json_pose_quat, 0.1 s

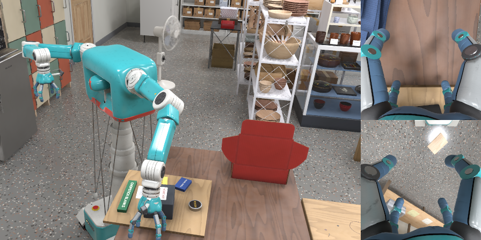R 343 -158 213, 0 0 -100, 71 70 0, 97, tips 0 -55 123, 55 0 123, 0 55 123, -55 0 124. L 348 817 57, 26 25 -93, 97 -7 25, 118, tips 0 65 123, 66 0 124, 0 -66 124, -66 0 123. Base. Camera 837 1585 940, -56 -70 -45, -80 60 4
{"right": {"position": [0.343, -0.158, 0.213], "rotation": [0.000, 0.385, 0.923, -0.002], "gripper": 0.097, "thumb": [0.000, -0.055, 0.123], "index": [0.055, 0.000, 0.123], "middle": [0.000, 0.055, 0.123], "ring": [-0.055, 0.000, 0.124]}, "left": {"position": [0.348, 0.817, 0.057], "rotation": [0.001, 0.708, 0.683, 0.182], "gripper": 0.118, "thumb": [0.000, 0.065, 0.123], "index": [0.066, 0.000, 0.124], "middle": [0.000, -0.066, 0.124], "ring": [-0.066, 0.000, 0.123]}, "base": [0.000, 0.000, 0.000]}

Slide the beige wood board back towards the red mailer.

{"right": {"index": [0.055, 0.000, 0.124], "middle": [0.000, 0.055, 0.124]}, "left": {"position": [0.347, 0.815, 0.035], "ring": [-0.066, 0.000, 0.124]}}
